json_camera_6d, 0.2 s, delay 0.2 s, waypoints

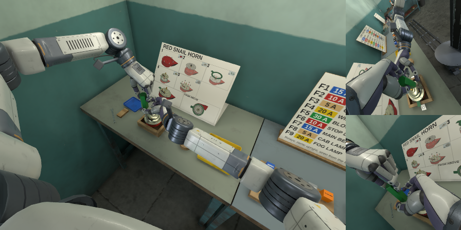R -114 -41 683, -89 -5 46, 36 -69 63, 22, tips 15 21 124, 15 73 125, 7 43 74, -10 41 66, -21 39 60. L -115 -71 654, 0 67 75, -89 -35 31, 12, tips 16 -27 124, 16 -62 125, 6 -45 62, -10 -42 56, -22 -41 51. Base. Head 24 48. Camera 645, 0 -67 -74
{"right": {"position": [-0.114, -0.041, 0.683], "rotation": [-0.287, -0.721, -0.631, 0.362, -0.691, 0.626], "gripper": 0.022, "thumb": [0.015, 0.021, 0.124], "index": [0.015, 0.073, 0.125], "middle": [0.007, 0.043, 0.074], "ring": [-0.010, 0.041, 0.066], "little": [-0.021, 0.039, 0.060]}, "left": {"position": [-0.115, -0.071, 0.654], "rotation": [-0.465, 0.660, -0.590, -0.885, -0.347, 0.310], "gripper": 0.012, "thumb": [0.016, -0.027, 0.124], "index": [0.016, -0.062, 0.125], "middle": [0.006, -0.045, 0.062], "ring": [-0.010, -0.042, 0.056], "little": [-0.022, -0.041, 0.051]}, "base": [0.000, 0.000, 0.000], "head": [0.420, 0.838]}

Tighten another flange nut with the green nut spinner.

{"right": {"position": [-0.113, -0.040, 0.683], "rotation": [-0.286, -0.721, -0.631, 0.363, -0.691, 0.625], "gripper": 0.022, "thumb": [0.015, 0.022, 0.124], "index": [0.015, 0.073, 0.125], "middle": [0.007, 0.043, 0.074], "ring": [-0.010, 0.040, 0.065], "little": [-0.021, 0.039, 0.060]}, "left": {"position": [-0.115, -0.069, 0.652], "rotation": [-0.978, 0.156, -0.139, -0.209, -0.728, 0.653], "gripper": 0.000, "thumb": [0.017, -0.039, 0.120], "index": [0.017, -0.050, 0.121], "middle": [0.006, -0.045, 0.062], "ring": [-0.011, -0.042, 0.056], "little": [-0.021, -0.041, 0.051]}, "base": [0.000, 0.000, 0.000], "head": [0.418, 0.837]}
